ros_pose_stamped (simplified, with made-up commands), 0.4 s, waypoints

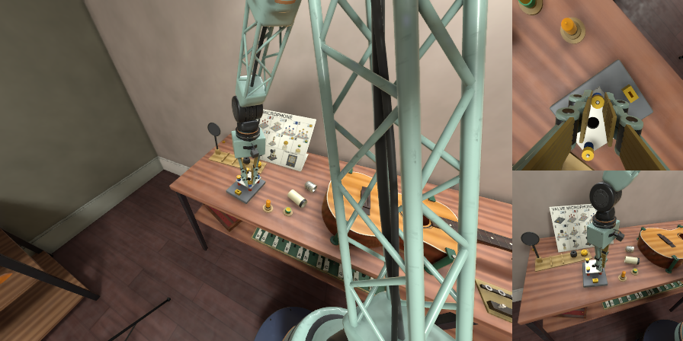R 625 188 90, 0 0 -100, -13 99 0, 19. Base. Head -5 42. Camera 63 203 653, 74 -6 -67, -8 -100 0
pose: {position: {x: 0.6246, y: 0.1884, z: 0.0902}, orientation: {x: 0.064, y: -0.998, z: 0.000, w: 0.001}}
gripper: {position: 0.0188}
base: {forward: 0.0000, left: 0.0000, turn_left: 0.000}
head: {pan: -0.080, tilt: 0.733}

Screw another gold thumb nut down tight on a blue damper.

pose: {position: {x: 0.6247, y: 0.1883, z: 0.0901}, orientation: {x: -0.060, y: -0.998, z: 0.000, w: 0.001}}
gripper: {position: 0.0001}
base: {forward: -0.0002, left: 0.0001, turn_left: 0.000}
